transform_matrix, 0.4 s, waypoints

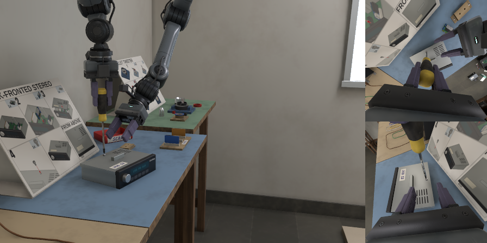R 329 -50 921, 38 72 -58, 89 -46 0, 54. L 362 8 1043, 1 0 -100, -92 -40 -1, 30. Base. Camera 88 1158 1262, 2 -97 -23, -100 -3 1
right matrix: 0.271 0.886 0.376 0.329 0.518 -0.464 0.719 -0.050 0.811 0.000 -0.585 0.921; gripper: 0.054
left matrix: 0.401 -0.916 0.006 0.362 -0.916 -0.401 0.001 0.008 0.001 -0.006 -1.000 1.043; gripper: 0.030
base: 0.000 0.000 0.000

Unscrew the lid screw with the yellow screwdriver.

right matrix: 0.272 0.887 0.374 0.329 0.519 -0.462 0.719 -0.050 0.810 -0.001 -0.586 0.920
left matrix: -0.462 -0.887 -0.003 0.362 -0.887 0.462 -0.007 0.008 0.008 0.000 -1.000 1.041; gripper: 0.000
